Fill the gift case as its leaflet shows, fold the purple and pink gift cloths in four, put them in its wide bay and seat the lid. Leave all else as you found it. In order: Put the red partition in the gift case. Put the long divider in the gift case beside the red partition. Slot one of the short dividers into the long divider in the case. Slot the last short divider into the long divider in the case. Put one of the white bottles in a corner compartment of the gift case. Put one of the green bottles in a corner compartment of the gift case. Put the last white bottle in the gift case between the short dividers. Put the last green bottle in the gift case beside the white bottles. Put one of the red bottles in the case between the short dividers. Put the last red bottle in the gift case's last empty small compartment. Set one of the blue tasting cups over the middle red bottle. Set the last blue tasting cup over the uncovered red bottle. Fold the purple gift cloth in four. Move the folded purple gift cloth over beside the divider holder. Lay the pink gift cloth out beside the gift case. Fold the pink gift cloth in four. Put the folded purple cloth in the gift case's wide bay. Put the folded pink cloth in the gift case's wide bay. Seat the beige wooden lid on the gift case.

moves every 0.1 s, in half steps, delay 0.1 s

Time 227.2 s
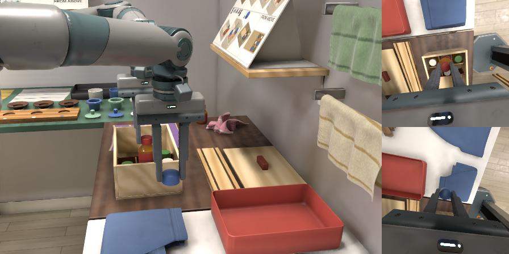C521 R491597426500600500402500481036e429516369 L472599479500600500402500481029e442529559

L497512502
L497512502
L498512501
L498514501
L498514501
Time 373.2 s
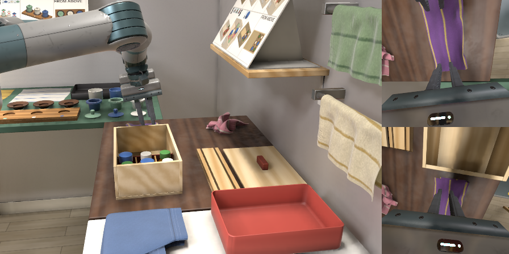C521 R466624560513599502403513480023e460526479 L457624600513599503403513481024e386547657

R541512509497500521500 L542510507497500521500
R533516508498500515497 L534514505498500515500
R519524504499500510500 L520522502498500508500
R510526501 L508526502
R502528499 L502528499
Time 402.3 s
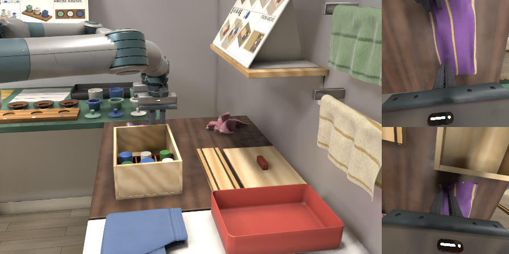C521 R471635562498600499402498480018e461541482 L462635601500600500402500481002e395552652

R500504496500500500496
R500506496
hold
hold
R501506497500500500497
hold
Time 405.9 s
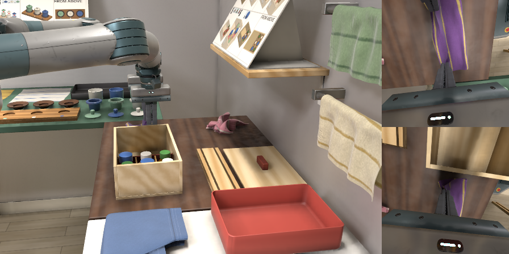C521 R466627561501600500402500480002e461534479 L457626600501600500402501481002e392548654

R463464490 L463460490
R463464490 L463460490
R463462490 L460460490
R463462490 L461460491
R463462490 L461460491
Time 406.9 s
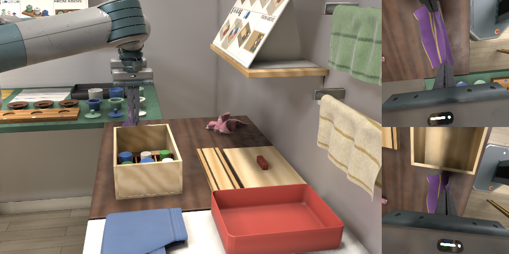C521 R452612558501600500402500480002e460523476 L443611597501600500402501481002e384541659

R491460496 L490456495
R496460498 L496456498
R499462498 L501458497
R502466499 L501462497
R501474497 L501472497
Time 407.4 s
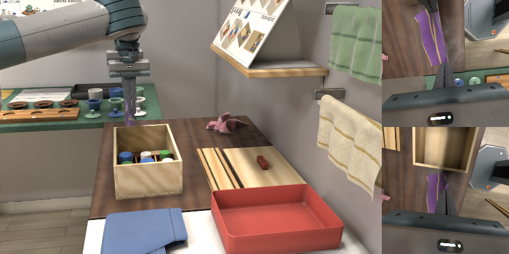C521 R451605558500600500402500480002e459518475 L441603597501600500402501481002e383537659

R501480497 L501478497
hold
hold
hold
L499498498
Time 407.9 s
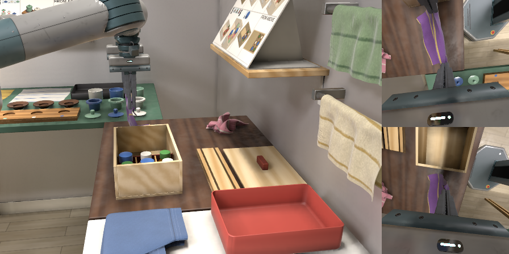C521 R451601558500600500402500481002e459516475 L441599597500600500402500481002e383535659

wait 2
R496502498 L495502496
R493506497 L492508495500498500500
R489514493500498500500 L486516492
R486522490 L482522490500496500500
R484526489500496500500e503510501 L478526488
R483528487 L478526488500496500500
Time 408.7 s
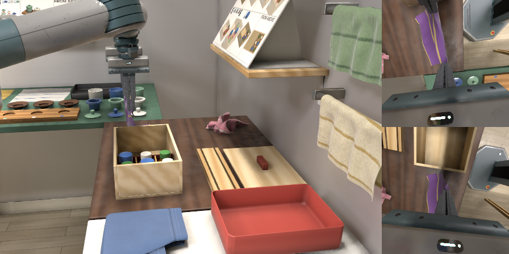C521 R450603557500600499402500480002e459517475 L439601596500600500402500480002e383537659

R482528490500496500500 L475528487500496500500
R481530488500496500500 L476528489
R484530489500496500500 L475530487500496500500
R484530489500496500500 L478528488500496500500
R486528490 L482530490500496500500
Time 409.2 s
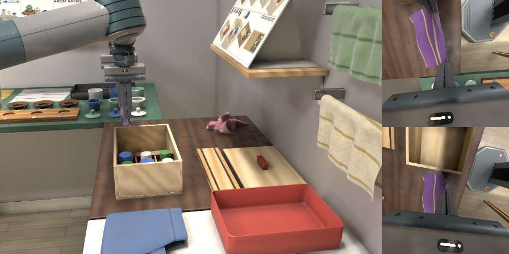C521 R447609555500600499403500477002e460519475 L435607594500600500403500477002e382539660

R492528491500496500500 L490528492500496500500
R502526496 L503526498
R512524500500496500500 L514526500500496500500
R518524503502496499500 L521524503
R524522504 L527524505502496499500
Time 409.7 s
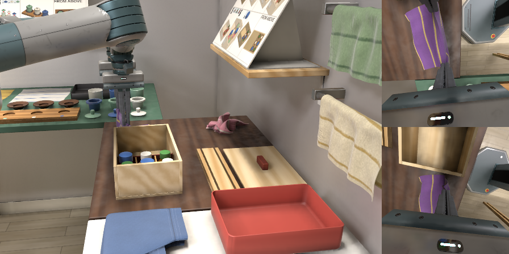C521 R446615554500600499403500475002e461523475 L434613593500600500403500475002e382542660

R524522504502496499500 L528524506
R525522506 L528524506501496497500
R525522506500496500500 L527524505
R525522506 L528524506
R527520505501496497500 L528524506500496500500e515506493
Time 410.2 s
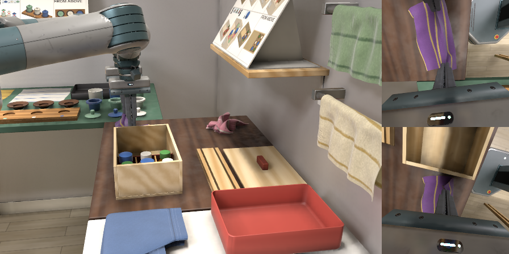C521 R451620556500600500404500473002e461527475 L440618595501600500404501472002e384545659

R527520505 L528524506
R525520503 L528522506502496499500
R525522503502498499500 L528522506
R524520504 L527522505
R525520506 L527522505
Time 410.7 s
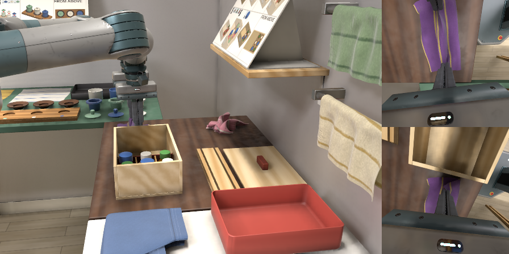C521 R456624557501600500404501471002e462531476 L445623596501600500405501470002e387546657

R525518506 L527520505
R525518506 L527518505
R524518504 L527518505
R527518505 L527520505
R525518503 L527520505
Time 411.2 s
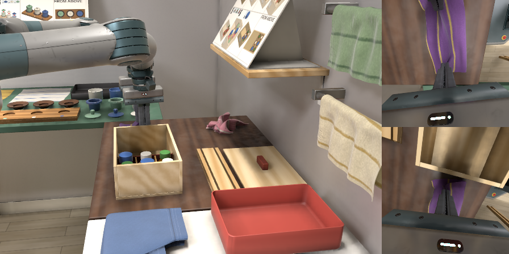C521 R461629558501600500404501471002e462535477 L451628598501600501405501470002e390549655

R524516504 L525520506
R518518503 L522520505
R514516503 L517518504
R508514502 L510516501
R504510500 L504512500
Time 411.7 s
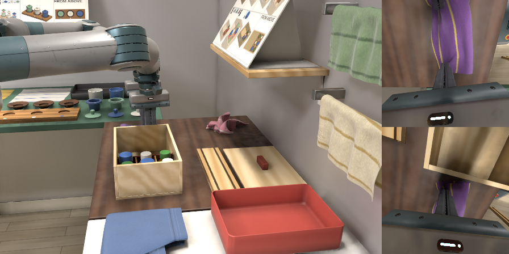C521 R466633559501600500404501471002e462538478 L456632599501600501405501470002e392551654

hold
hold
hold
hold
hold
hold
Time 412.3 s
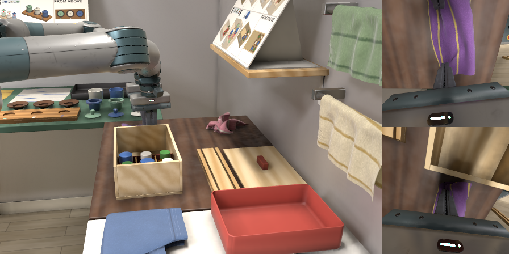C521 R467634560501600500404501471002e462539478 L457634599501600501405501470002e393552653

R497502499 L498500497
R497506499500498500500 L498504497498500501500
R497508499 L498506497
L499506498
R498506497
hold
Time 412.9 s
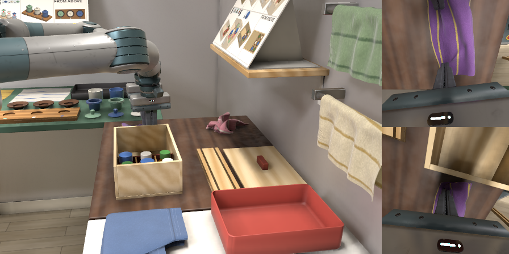C521 R467634560501600500405501470002e461540479 L457635599501600500405501470002e393552653

R498504497
L499502498
R499502498499500503510 L501502497500500500506
R502502499499500503507 L502502499
R503502501500500500510 L502502499500500500505
R504502500500500500500 L504502500
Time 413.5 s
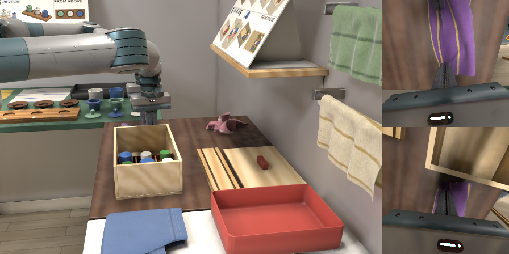C521 R467634560500600500405500470002e461540479 L457635599501600500405501470010e393552653

R506502501500500500509 L504502500500500500503
R507502500 L506500501
R507502500500500500504 L506502501500500500504
R506502498
R506502498502500499505 L504502500500500500504
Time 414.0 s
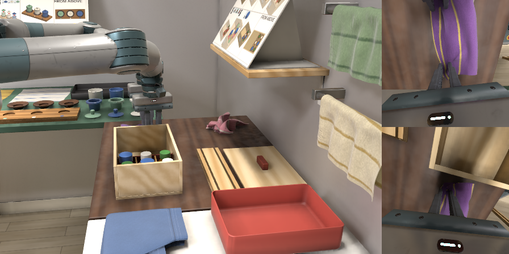C521 R468634560500600500405500470021e461540480 L458635599501600500405500470017e393553653

R506502498 L504502500
R507502500500500500504 L504500500502500499504
R507502500500500500500 L506502501
hold
R503502498
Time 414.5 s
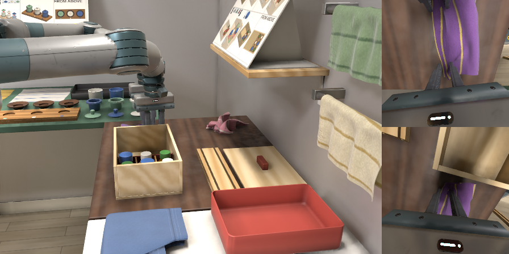C521 R469634561500600500405500470030e461541480 L459635599501600500404501470026e394553653

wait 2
R501500497 L500498500
R501496497 L500492500500498500500
R501488497 L500482500
R499480498 L499472498500496500503
R498468497 L496464498500496500500
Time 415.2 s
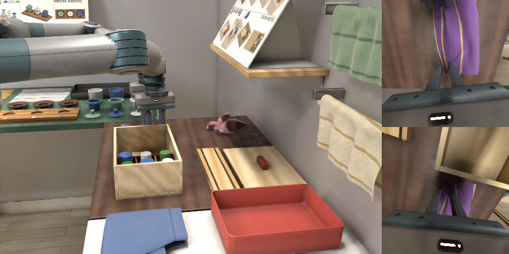C521 R470634561500600500405500470030e461541480 L460634600501600500405501470026e394552653

R496462498 L495462496500494500500
R498460497 L496466493500490500500
R498458497 L496470490500484500500
R497456492 L496480486500474500500
R493454488500502500500 L497486483500466500500
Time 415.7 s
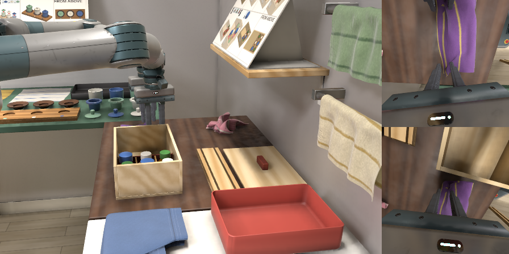C521 R470627560501600500405500470030e461537479 L459627599501600500407501463029e394550653

R489450483 L494492480501462502503
R487446480 L493494478501460502500
R487442475500502500500 L495496477498458501500
R486442474 L495496477500458500500e510500494
R483440473500502500500 L495496477500458500500e510498494
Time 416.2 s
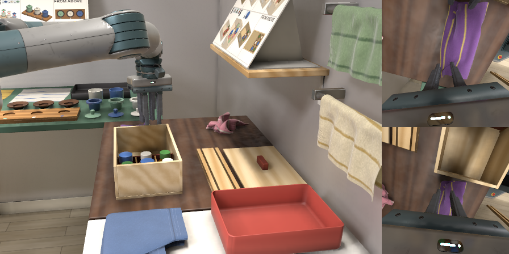C521 R468617557501600500404501471030e462530475 L458626595500600500420500440032e395550652

R483440473501502502500 L495496477500458500500e512496493
R483440473 L495496477500458500500
R485442472500504500500 L493496478500458500503
R484446467 L493496478500458500500
R485452462500504500503 L493496478500458500500
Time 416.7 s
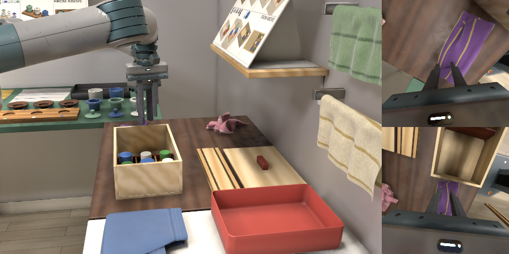C521 R465606552501600500404501473030e462522469 L457626591500600500440500420035e397549651

R486462455 L492496476500458500500
R489472448 L494496475500458500500
R487480442498504501500 L495496477500458500500
R489482438e504484446 L495496477500460500503
R488484436500504500500e503482444 L493494478500460500500
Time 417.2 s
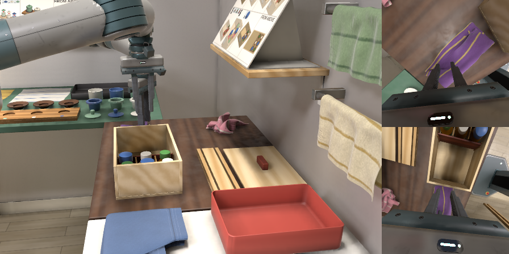C521 R463599543501600500403501475033e462517460 L456625587500600500466500406035e399550649

R490484435500504500503e501484442 L493494478500458500500
R487486435e500488441 L493494478500458500500
R488486436498504501500e499488442 L495496477500458500500
R488486436 L495496477500458500500
R490486435498504501503 L495496477500458500500
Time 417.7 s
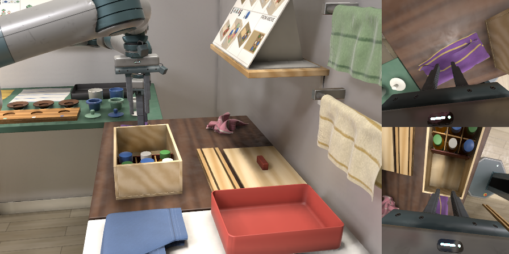C521 R461597531501600500403501477036e462513448 L456625583500600500494500400038e401550648

R487486435 L493496478500458500500
R490486435500504500500 L493496478500458500503
R489486441 L493496478500460500500
R491488449 L494496480500462500500
R492490460501502502500 L495496482500470500500
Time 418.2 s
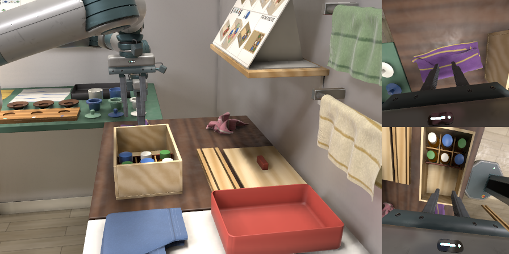C521 R459594519501600500402501479039e461511436 L455624579500600500523500403041e403551646

R495492473 L497498488500478500500e507496496
R497496483 L497498492
L498498497500494500500
hold
hold
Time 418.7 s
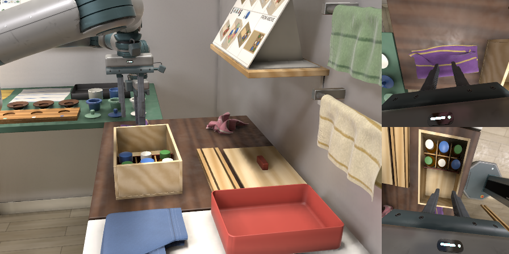C521 R458593514500600501402500480039e460511430 L454624577500600500535500406041e404550646

hold
L498500497
L498504497
L498510497
L498516497
L498524497
L496528498
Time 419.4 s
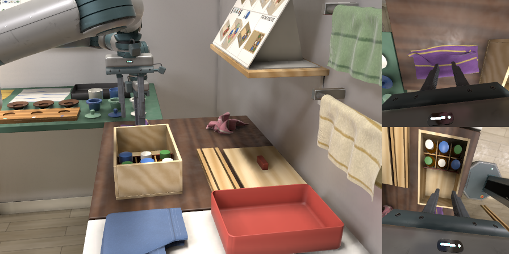C521 R458593514500600501402500480039e460511430 L454626577500600500535500406041e404551645

L496530498
L497526499
L499520498
L499512498
hold
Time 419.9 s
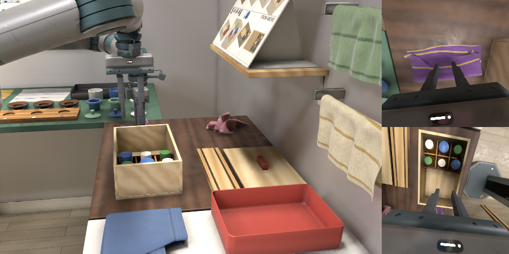C521 R458593514500600501402500480039e460511430 L454631577500600500535500406041e404554645

hold
L499500498
hold
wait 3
L499504498
L499512498
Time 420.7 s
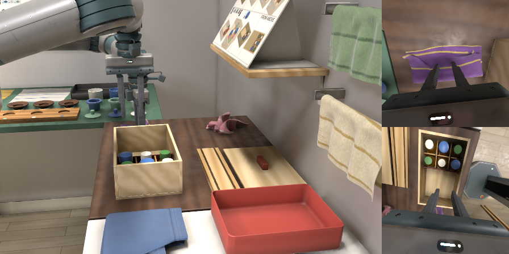C521 R458593514500600501402500480039e460511430 L454632577500600500535500406041e404555645

L497520499
L497520499
L497518499
L497514499500500500497
L497512499500500500496
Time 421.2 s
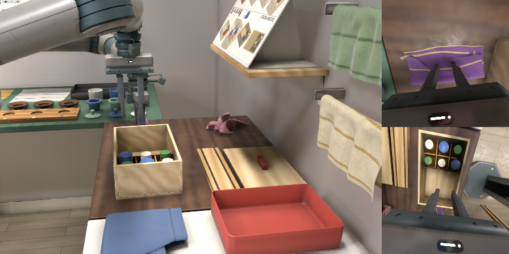C521 R458593514500600501402500480039e460511430 L454635577500600500535500406041e404556645

L497508499
L497506499500500500503
hold
L497504499
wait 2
L497504499500500500496
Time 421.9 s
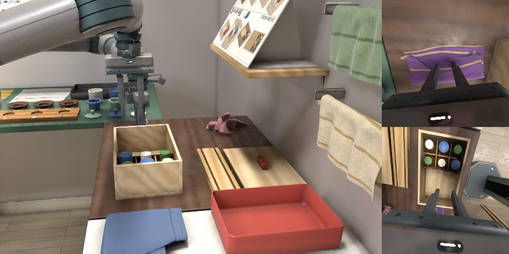C521 R458593514500600501402500480039e460511430 L454635577500600500535500406040e404557645

hold
hold
L497506499
L497506499501500502496
L497504499
hold
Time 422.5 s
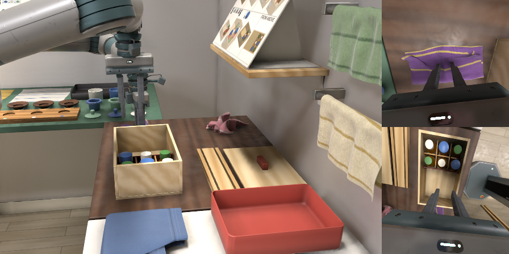C521 R458593514500600501402500480039e460511430 L454635577500600500535500406032e404557645

L497504499500500500500
L497506499500500500496
L497504499
hold
hold
L497504499500500500496
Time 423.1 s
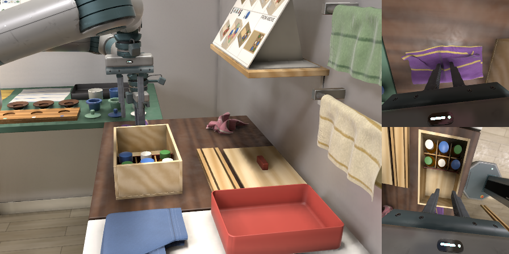C521 R458593514500600501402500480039e460511430 L454635577500600500535500406028e404557645

hold
hold
hold
L497506499500500500496
hold
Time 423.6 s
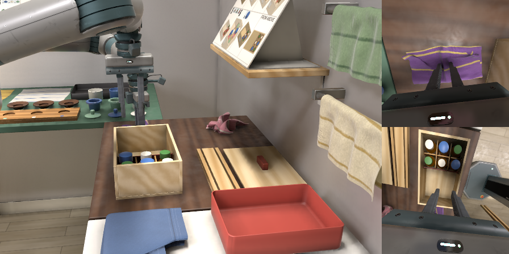C521 R458593514500600501402500480039e460511430 L454635577500600500535500406021e404557645

L498504501
hold
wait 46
L497506499502500499496
hold
L497504499501500502497
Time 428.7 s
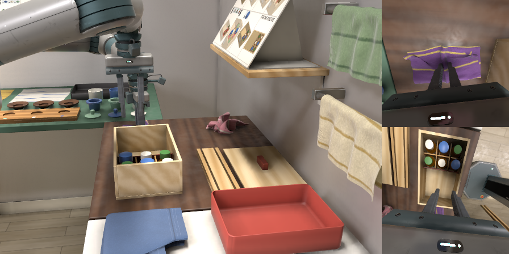C521 R458593514500600501402500480039e460511430 L454635577500600500535500406017e404557645

hold
L497504499500500500497
hold
L496506500500500500497
hold
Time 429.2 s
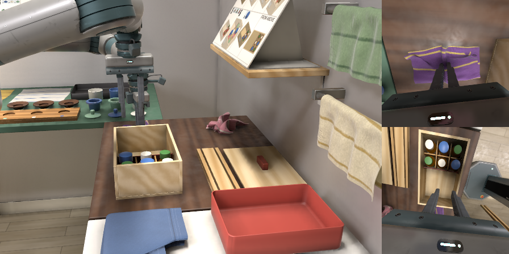C521 R458593514500600501402500480039e460511430 L454635577500600500535500406012e404557645

L497504499501500502497
hold
L497506499500500500495
hold
L497506502
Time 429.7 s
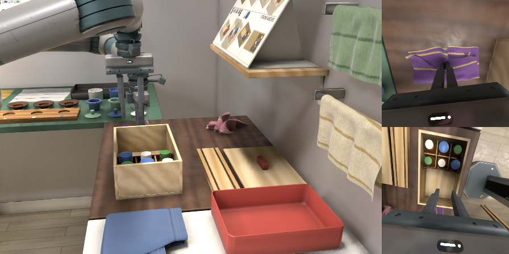C521 R458593514500600501402500480039e460511430 L454634576500600500535500406008e404557644

hold
hold
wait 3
L498498501
L497496502
L497488502
